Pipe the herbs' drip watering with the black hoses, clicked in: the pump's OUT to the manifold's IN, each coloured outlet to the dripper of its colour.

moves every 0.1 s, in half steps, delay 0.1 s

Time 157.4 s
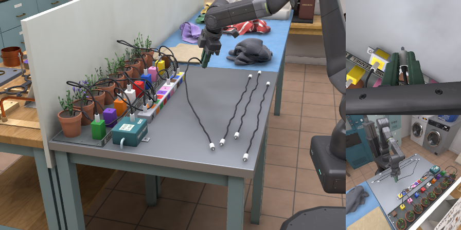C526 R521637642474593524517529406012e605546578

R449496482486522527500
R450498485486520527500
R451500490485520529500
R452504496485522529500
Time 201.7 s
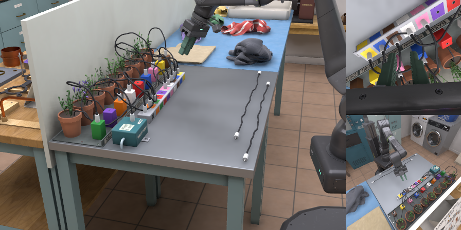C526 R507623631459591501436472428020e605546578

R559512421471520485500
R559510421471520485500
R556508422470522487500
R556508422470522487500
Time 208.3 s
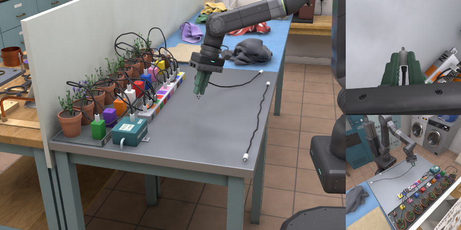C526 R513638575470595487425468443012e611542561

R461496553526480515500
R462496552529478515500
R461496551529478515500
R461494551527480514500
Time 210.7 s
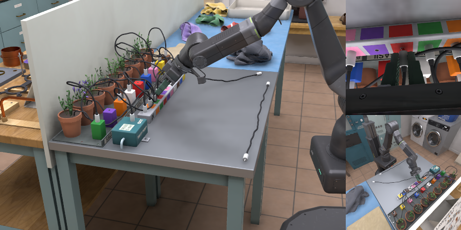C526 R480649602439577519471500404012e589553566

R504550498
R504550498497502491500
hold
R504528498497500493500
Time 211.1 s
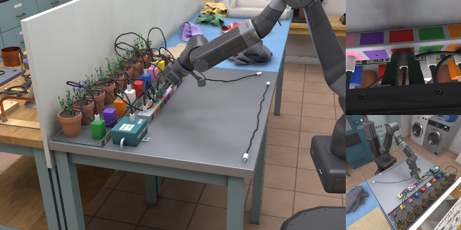C526 R480650602439577519470500404012e587554566

R504512498499500497500
R503500499500500500500
R503492499
R501490498500500500500
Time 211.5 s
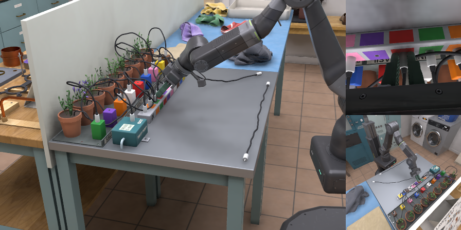C526 R480650602439577519470500404012e588553566

hold
hold
R501490498501500503511
hold
hold
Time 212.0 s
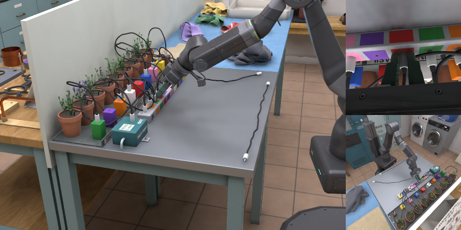C526 R480650602439577519470500405012e588553566

hold
R519484496
R546450490501498496500
R566424489502494487500
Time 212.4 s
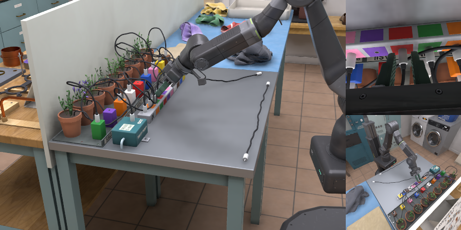C526 R483646601439577519470500404023e594549565

R568424496503490475500
R566434506502488465497
R567442512502486462500
R567452522502486462500
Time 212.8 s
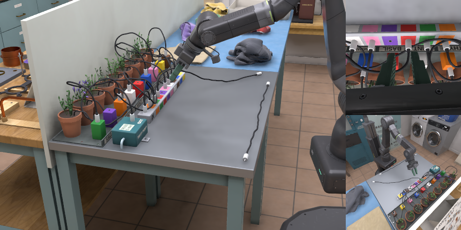C526 R497631601453587516479507403023e606544564

R570466536503486463500
R571486549504486462500
R572500561504488462500
R569510569503488461500
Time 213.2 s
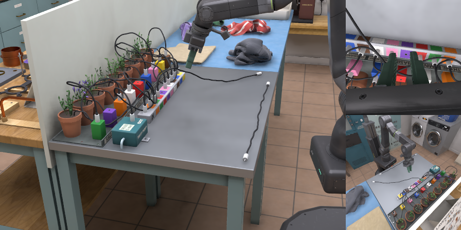C526 R514625611480597515493514401020e608544567

R570514572502486462500
R571514573503486463500
R574512573504488462500
R572512571504488462500
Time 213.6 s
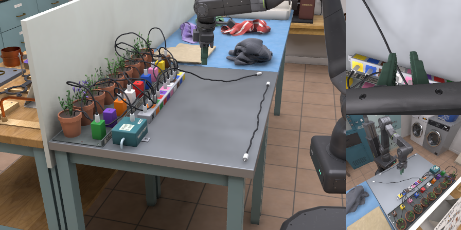C526 R527627625502599516506516401020e603546574

R571512573503486463500
R571512573503486463500
R571512573504486462500
R570514567506486463500
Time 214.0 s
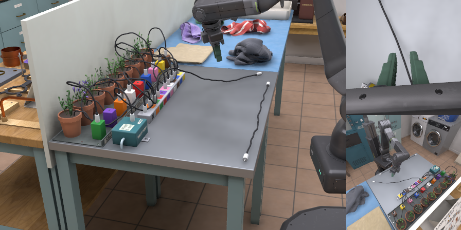C526 R542630641527594520520514403020e598550581

R571520563505486465500
R571526556503486463500
R571536549503486463500
R573542543505488465500
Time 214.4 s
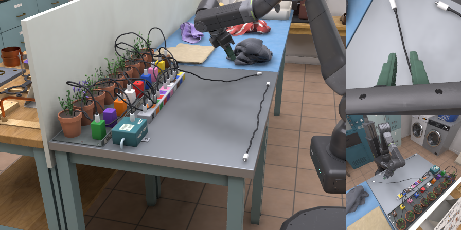C526 R557636655549583526534509406020e595554587

R572548537505486465500
R567550534504488466500
R560548529503490475500
R544534521503494485500
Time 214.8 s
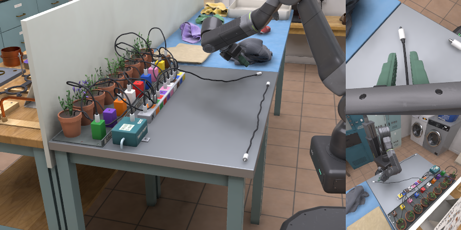C526 R572646663566568533544501410020e591558594

R523512506
R506502499
R501498498500500500500
hold
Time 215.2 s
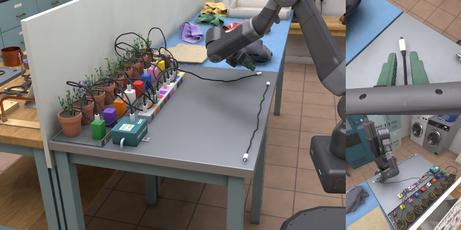C526 R576650665568564535546500411020e591559595

R514506505500496500500
R539522517500488500500
R549532521500486500500
R536532518
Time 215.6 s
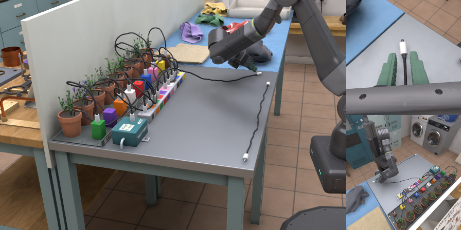C526 R581653668566564538550500414020e593558596

R522524510
R509514504
R503506499
hold
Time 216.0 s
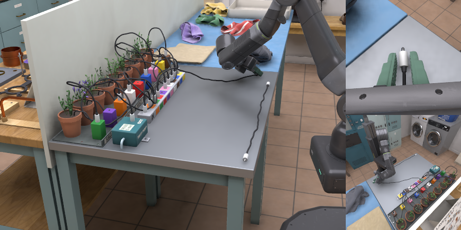C526 R585658670566564540552500415020e593559598

R501500498500500500480
hold
hold
hold
R502500497
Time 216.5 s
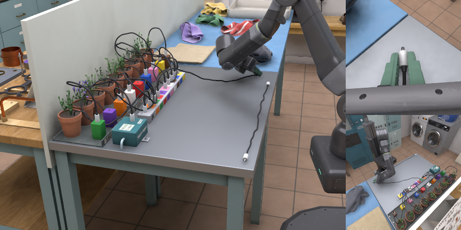C526 R585658671566564540552500415012e593559598

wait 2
R493462493499504509500
R480426486496508519500
R456422472498512528500
R433440459496514531500
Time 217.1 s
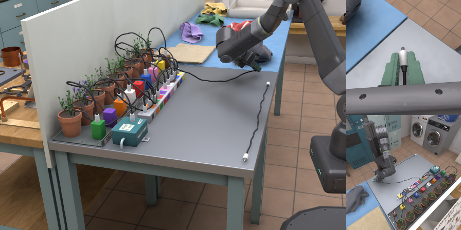C526 R582648669561571536548504413012e599553593

R420446455495514533500
R420448455496514534500
R421450453496514534500
R419452452496514534500
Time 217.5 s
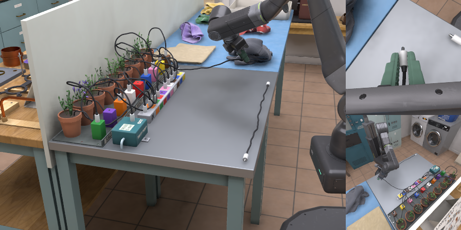C526 R564637659545585529537512408012e601550586

R416456452496514534500
R413462450496514534500
R412466452496514534500
R410470451495512535500
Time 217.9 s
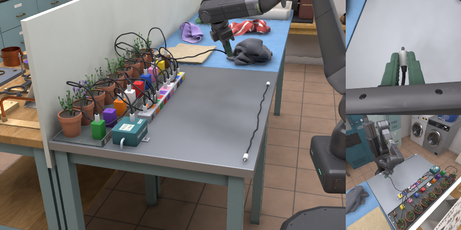C526 R545628648525594522523517404012e601548581

R407476448495512535500
R407480448496514534500
R404486446496514534500
R404488446495512533500
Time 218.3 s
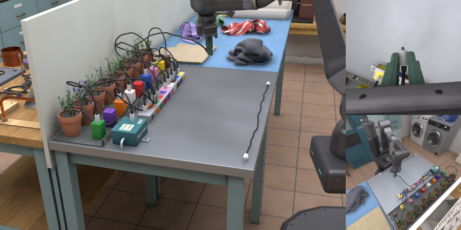C526 R525623637502598518509518402012e599549577

R402490448495512533500
R402490448496514534500
R402490448497514532500
R401490449497512532500
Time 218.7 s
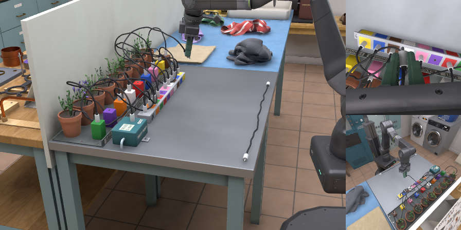C526 R503621626480597515495515401012e595550574

R404496453496512534500
R407504463496514534500
R413522479496514534500
R416540496498512535500
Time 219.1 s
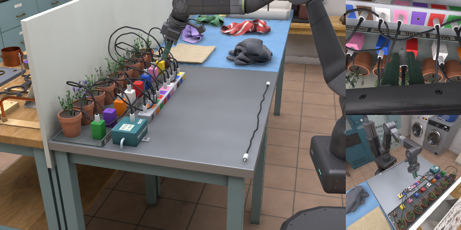C526 R482621616459590516482509402012e589553571

R420556511496512534500
R429564519497512529500
R446558519500510522500
R465544512501504513500
